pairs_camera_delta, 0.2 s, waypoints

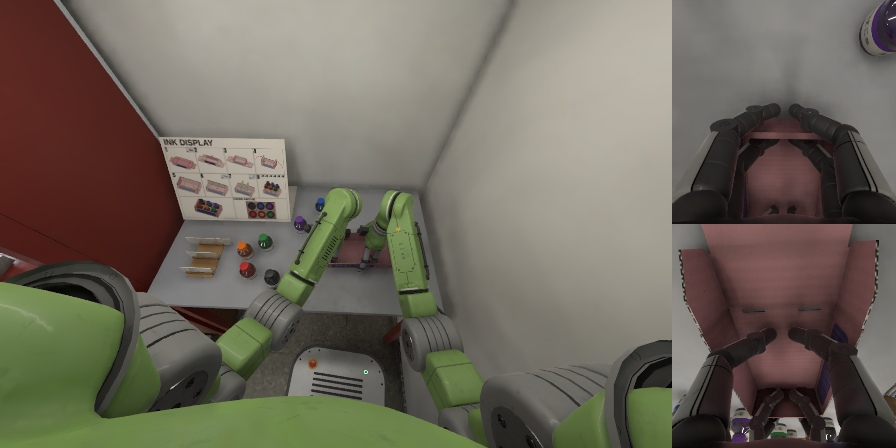R 97 93 776, -24 54 81, -2 83 -56, 11, tips 19 -15 147, 18 12 147, -18 67 146, -18 -67 146. L -29 90 773, -19 56 81, 1 -82 57, 7, tips 18 12 147, 18 -11 146, -18 -12 146, -18 13 147. Base. Camera 715, 0 -57 -82

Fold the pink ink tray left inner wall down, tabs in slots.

R: position x=+0 y=+7 z=+7 rotation rx=-0.6 ry=-0.4 rz=+0.2 grip=+7 thumb thumb_x=+1 thumb_y=-5 thumb_z=+2 index index_x=+0 index_y=+2 index_z=+2 middle middle_x=+0 middle_y=+0 middle_z=+0 ring ring_x=+0 ring_y=+1 ring_z=+0 | L: position x=-7 y=-3 z=-1 rotation rx=+0.0 ry=-3.3 rz=+2.3 grip=-1 thumb thumb_x=+0 thumb_y=+0 thumb_z=+0 index index_x=+0 index_y=+0 index_z=+0 middle middle_x=+0 middle_y=+0 middle_z=+0 ring ring_x=+0 ring_y=-1 ring_z=+0 | base forward=+0 left=+0 turn_left=+0.0
